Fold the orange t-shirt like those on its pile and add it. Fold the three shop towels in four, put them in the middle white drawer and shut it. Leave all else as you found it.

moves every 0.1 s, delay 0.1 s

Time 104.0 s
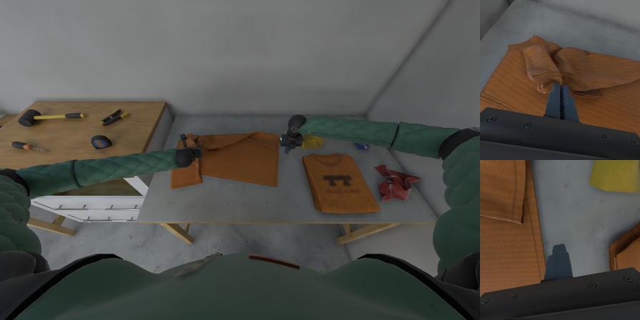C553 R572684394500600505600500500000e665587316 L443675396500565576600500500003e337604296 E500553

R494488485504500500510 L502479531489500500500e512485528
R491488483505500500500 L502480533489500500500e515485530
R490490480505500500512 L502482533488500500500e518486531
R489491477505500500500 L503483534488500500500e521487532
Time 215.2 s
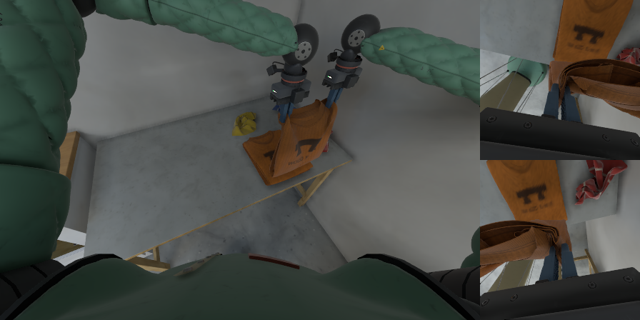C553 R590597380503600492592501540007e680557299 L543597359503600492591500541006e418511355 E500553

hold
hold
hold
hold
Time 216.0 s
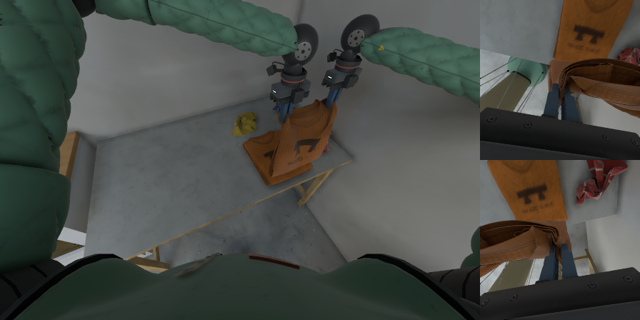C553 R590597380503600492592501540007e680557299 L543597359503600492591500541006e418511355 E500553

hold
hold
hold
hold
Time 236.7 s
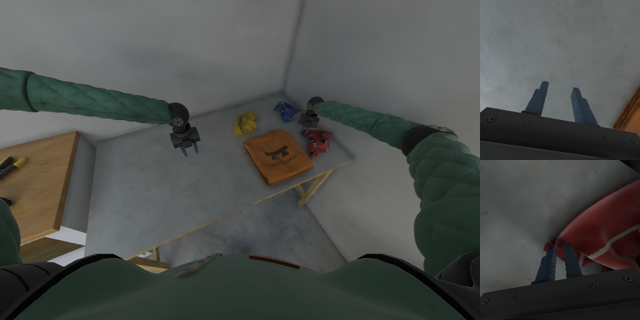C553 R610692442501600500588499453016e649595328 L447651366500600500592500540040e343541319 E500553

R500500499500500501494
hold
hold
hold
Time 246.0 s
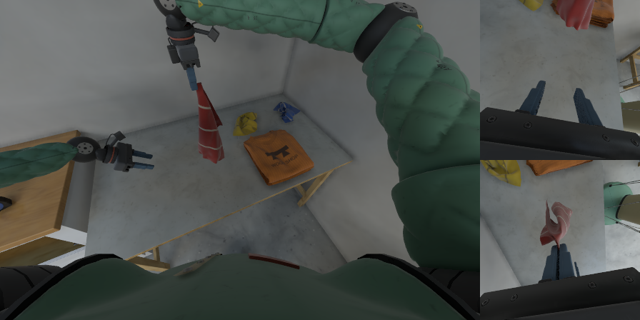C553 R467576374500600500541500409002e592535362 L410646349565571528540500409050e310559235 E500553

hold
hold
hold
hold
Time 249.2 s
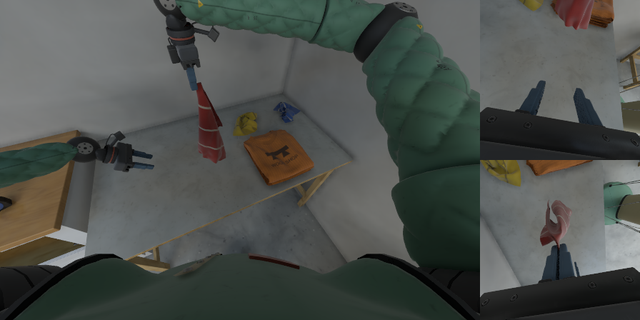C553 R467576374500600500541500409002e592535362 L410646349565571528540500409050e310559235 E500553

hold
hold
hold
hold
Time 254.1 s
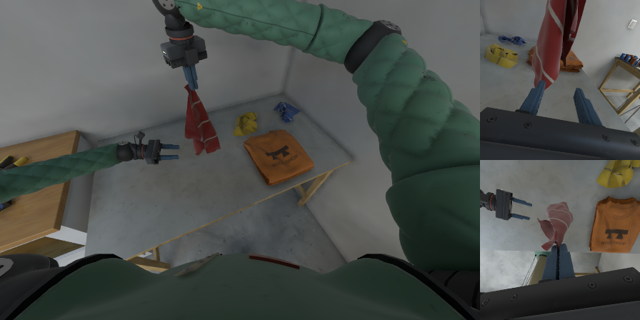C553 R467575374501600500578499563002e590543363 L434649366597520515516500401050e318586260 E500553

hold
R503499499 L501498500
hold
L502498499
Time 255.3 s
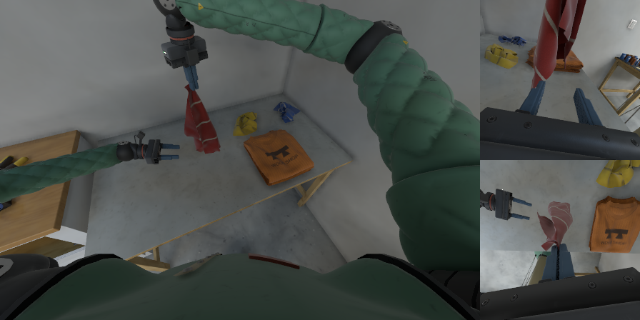C553 R467576374501600500578499563002e591543363 L434649367597520516516500401050e318586260 E500553

hold
hold
hold
hold
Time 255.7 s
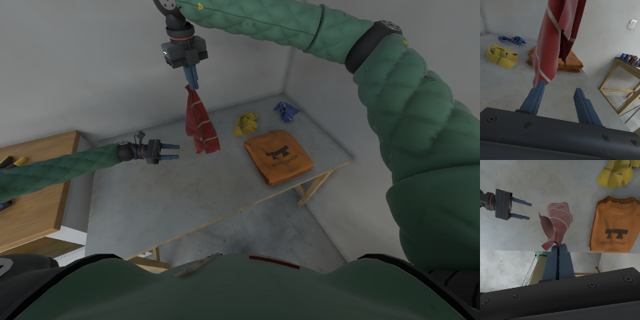C553 R467576374501600500578499563002e591543363 L434649367597520516516500401050e318586260 E500553

hold
hold
hold
hold
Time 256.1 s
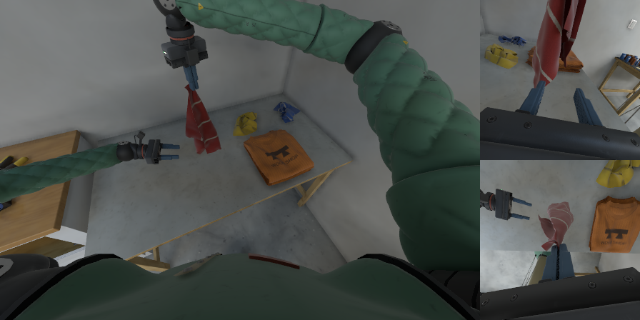C553 R467576374501600500578499563002e591543363 L434649367597520516516500401050e318586260 E500553

hold
hold
hold
hold
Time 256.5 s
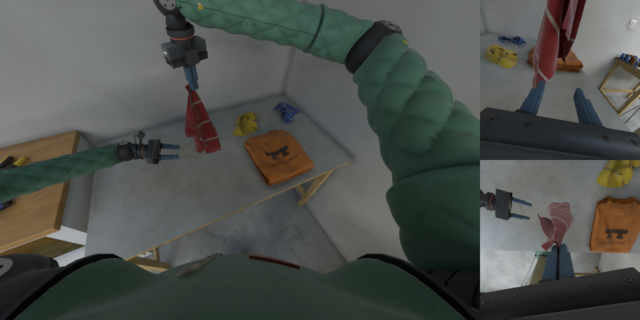C553 R467576374501600500578499563002e591543363 L434649367597520516516500401050e318586260 E500553

hold
hold
hold
hold
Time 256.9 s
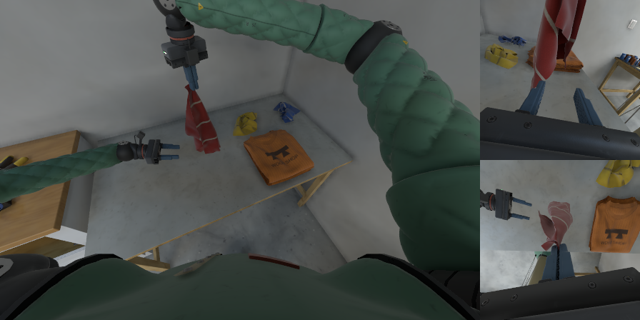C553 R467576374501600500578499563002e591543363 L434649367597520516516500401050e318586260 E500553

L515497498500500503494e504510506
L530495498499499505489e507518508
L535495499499499506500e508521510
L533496499499499506495e508516514
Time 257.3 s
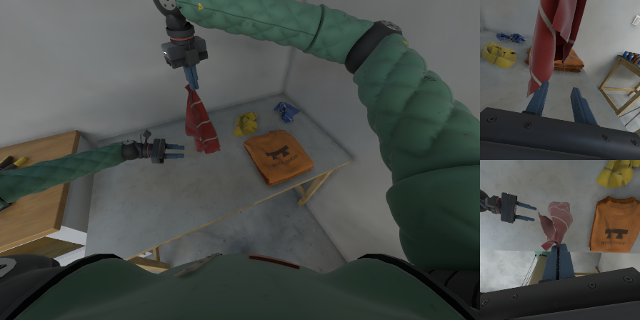C553 R467576374501600500578499563002e591543363 L442648366596525516517499401039e319589261 E500553

L530496500499498506500
L528498501500498506500
L529500502500499504500
L530503502
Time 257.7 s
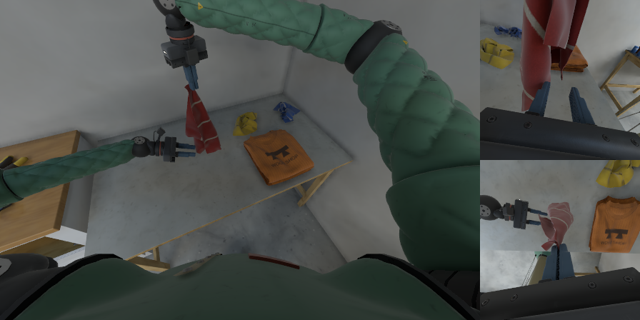C553 R467575374501600500578499563002e591543363 L455648367593533518519500402034e321592267 E500553

L528506503
L527507503
L521506502e511511518
L515504501
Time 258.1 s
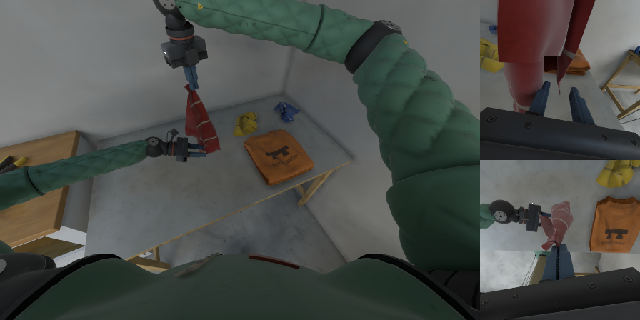C553 R467575374501600500578499563002e590543362 L466651369593533518519500402034e325598275 E500553

L507501500
L503500499
hold
L501499499500500500466
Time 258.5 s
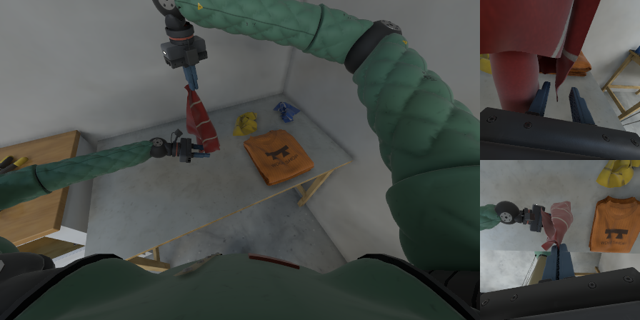C553 R467575374501600500578499563002e590543362 L469652369593534518519500402034e327599278 E500553

hold
L501498499
hold
hold
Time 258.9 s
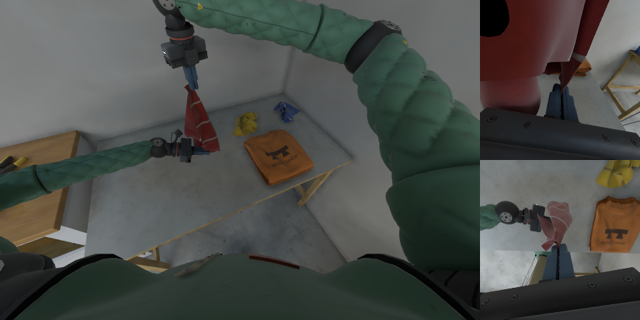C553 R467576374501600500578499563002e590543362 L469652369593533518519500402002e327599278 E500553

hold
hold
hold
hold
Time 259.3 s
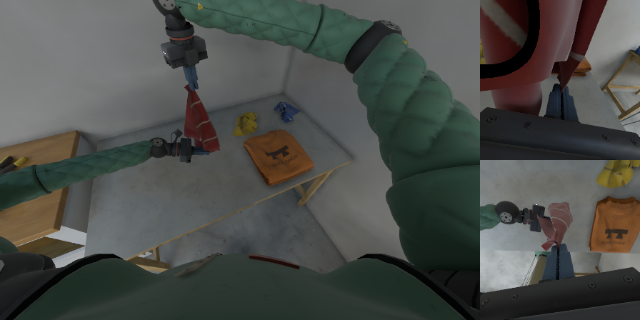C553 R467575374501600500578499563002e590543362 L468652369593533518519500402002e327599278 E500553

hold
hold
hold
hold
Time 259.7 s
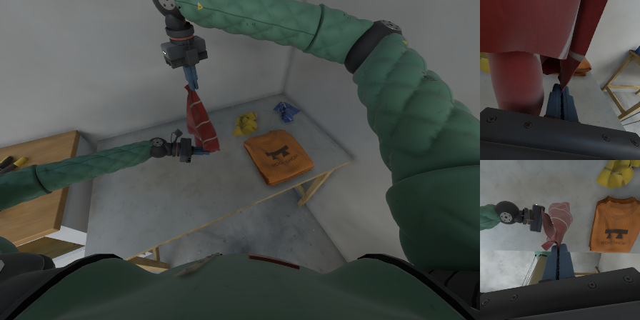C553 R467575374501600500578499563002e590543362 L468652369593533518519500402002e327599278 E500553

hold
hold
hold
hold
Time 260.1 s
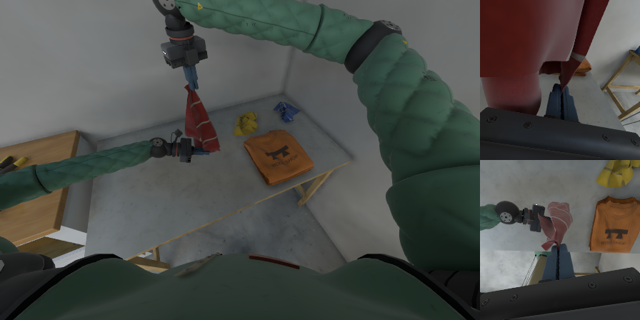C553 R467575374501600500578499563002e590543362 L468652369593533518519500402002e327599278 E500553

hold
hold
hold
hold
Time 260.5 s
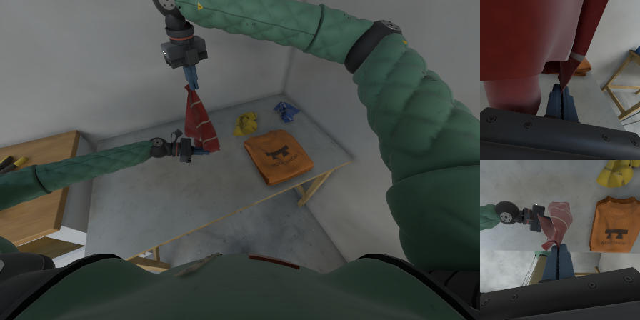C553 R467575374501600500578499563002e590543362 L468652369593533518519500402002e327599278 E500553

hold
hold
hold
hold
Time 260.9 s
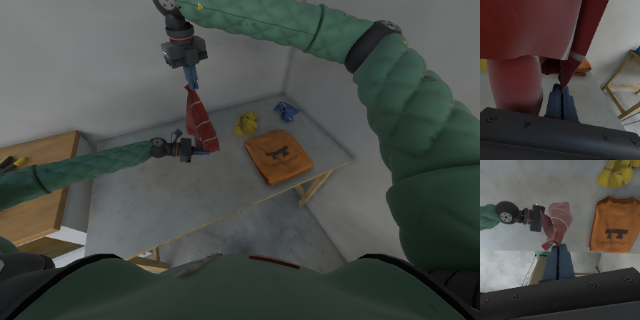C553 R467575374501600500578499563002e590543362 L468652369593533518519500402002e327599278 E500553

hold
hold
R506498500499507500500e504488498 L494493499499501505500
R512498501498514500500e509479496 L487487498499501509500
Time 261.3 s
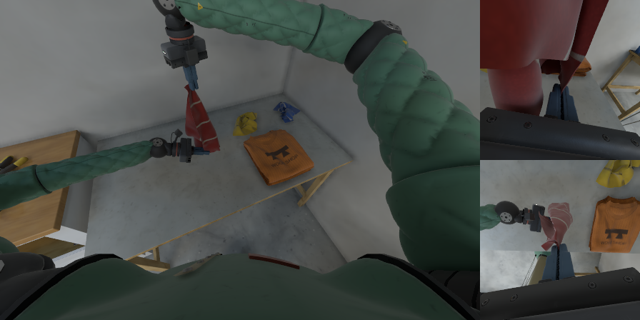C553 R467576374501600500579500562002e590543362 L468652369592534517519500402002e327599278 E500553

R514497501498517500500e508487497 L485484498499502510500
R515498501498518500500e508497498 L485484499499502510500
R514499503498518500500 L486484500498502510500
R514499503498518499500 L486484500498501510500
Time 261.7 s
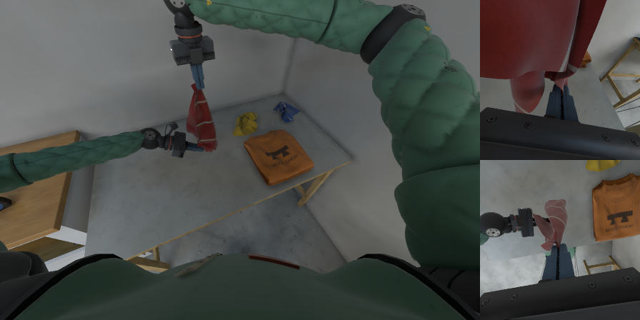C553 R473575375500600497592501539002e596536361 L461646369587548515517501401002e324587279 E500553

R514499503498518499500 L487483501498502510500
R515498503499518500500 L488483501499502510500
R515498502499518500500 L490482502499502511500
R516498502498517499500 L491482502498502510500
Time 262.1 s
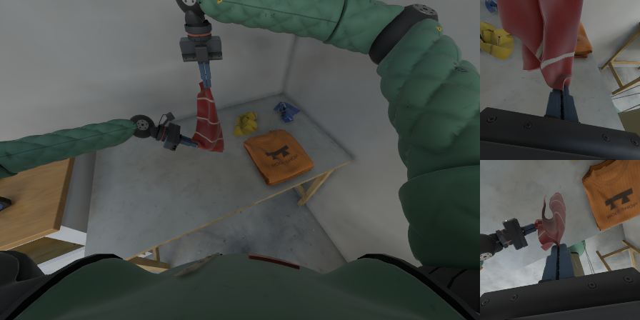C553 R478575377500600494599501513002e601536359 L455639370579560512514500401002e322579279 E500553

R516499503498517499500 L492482504498502510500
R515499503498518500500 L493482505499501510500e504487514
R516499504497518501500 L494481506499501511500e505487516
R517499504497517502500 L494480506499502512500
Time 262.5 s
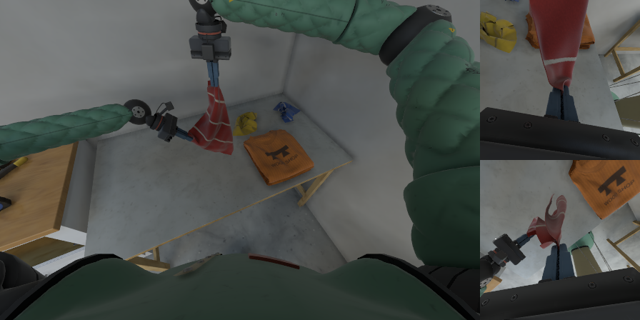C553 R485575379499600491599500487002e607536357 L451632372569572509512500401002e322573282 E500553

R517499504497517502500 L495481506499502512500
R518500504496518502500 L495480507499502512500
R518501504496517502500 L495479508499502512500
R518502504497517502500 L494478509499502512500
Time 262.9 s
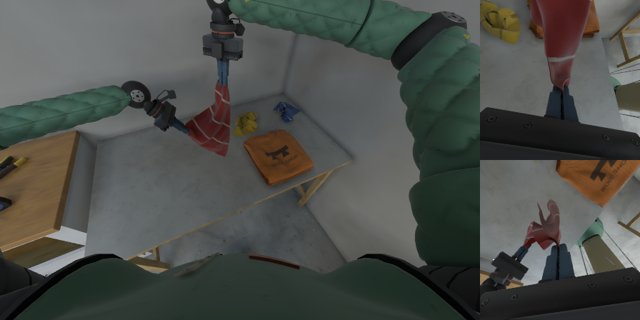C553 R492576381493599487592501461002e615538355 L448624376556583506509501400002e323568287 E500553

R518502504497517502500e515504494 L495478508499501512500
R518502504497517502500 L496480508499501511500
R518501505497517502500 L495479508499502512500
R517502505497517502500 L496479508499502512500
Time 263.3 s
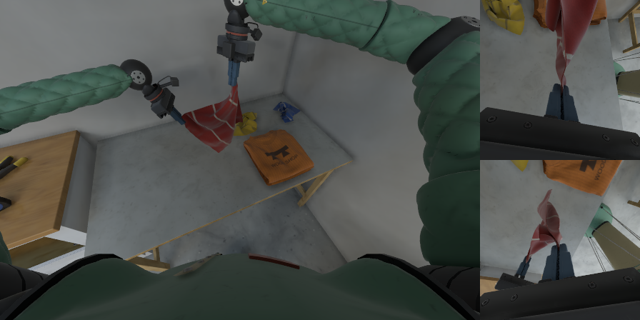C553 R499578384487598484579501439002e624539351 L445615380541591503508500400002e326563294 E500553

R517502505497518502500 L496478508499502512500e515487525
R516503505497518503500e513518495 L497480508499502512500e514485525
R516503505498517504500e514523494 L498479508500501513500
R516505505498517504500e516518492 L500480507500501513500
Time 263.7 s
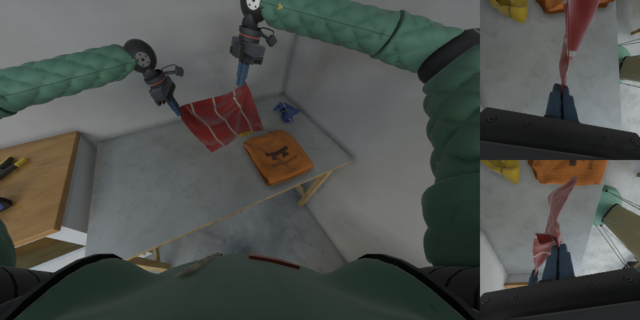C553 R505580386479596484560500420002e632543347 L443607384524597501505500400002e331557302 E500553

R515502505499517504500e516509491 L501478508500501514500
R515505504499517504500e515509491 L502480507499502514500
R515504505499517505500 L503479508500502514500
R515504505498517505500 L504480508500501514500
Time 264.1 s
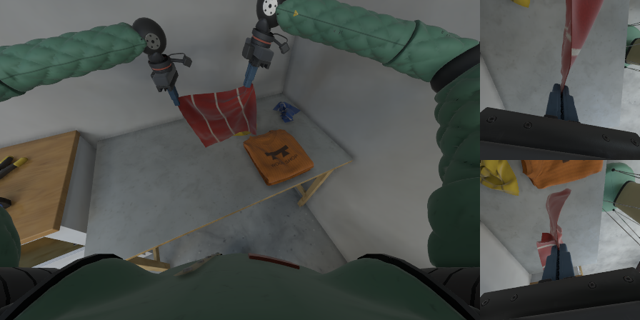C553 R511582389469595489538502407002e640548342 L443598387504600500503500400002e337550312 E500553

R514506505498517505500 L505480509500501513500
R514507505499518504500 L506480509500502513500
R514507505499518504500 L507480509500502514500
R512506505499516504500 L506481508500501513500e529477525
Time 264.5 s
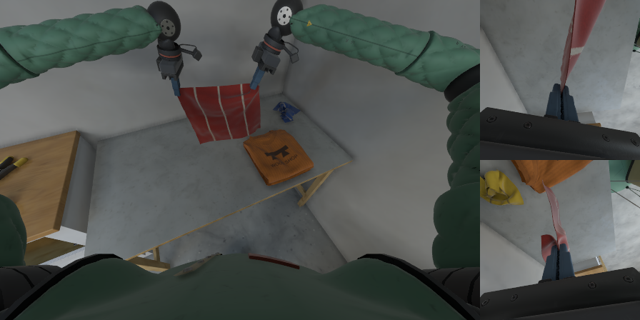C554 R517585392461592496512501401002e648551336 L444590392484599500501500400002e346543321 E500553

R508503503499510503500 L504487504500501508500e520482516
L501494500500500503500
R500498498
hold
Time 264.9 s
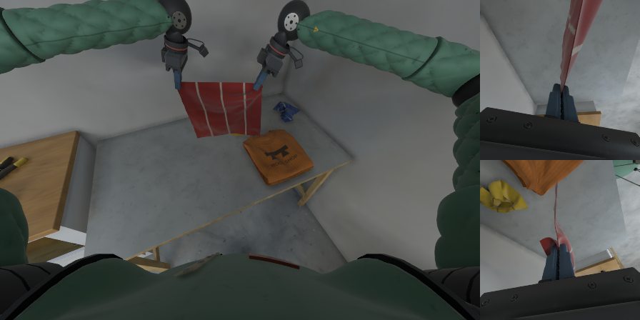C554 R519586393458591500500500400002e652553333 L445586394474597500500500400002e351536327 E500553

hold
R500499499
R500499499
R499499499 L500499498
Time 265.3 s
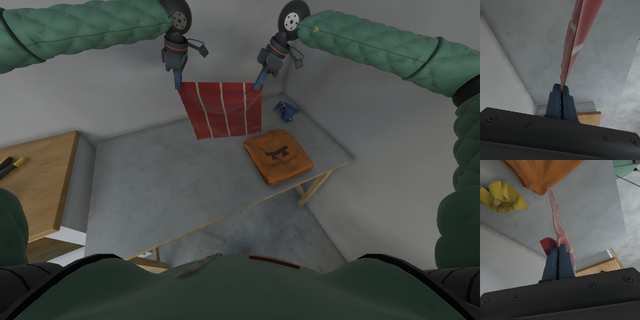C554 R519586393458591500500500400002e653553333 L445586394474597500500500400002e352536327 E500553

R499499499
hold
hold
hold
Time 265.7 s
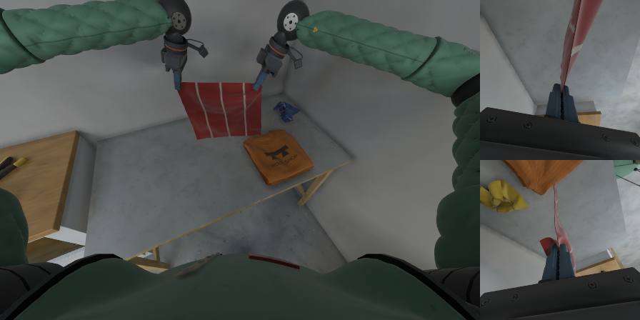C554 R519586393458591500500500400002e652553333 L445586394474597500500500400002e352536326 E500553

hold
B500501502
B499507510
B497517524
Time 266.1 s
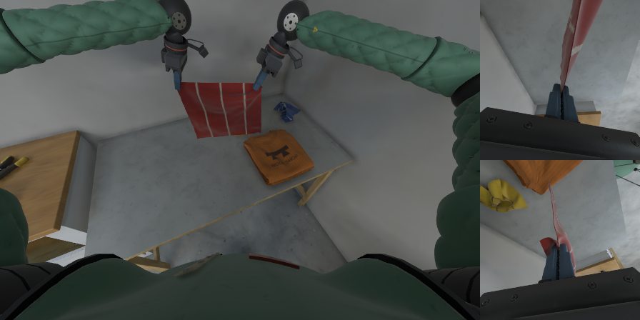C554 R519587393458591500500500400002e652553333 L445586394474597500500500400002e352536327 E500553

B496528539
B494536552
B493543562
B492547568
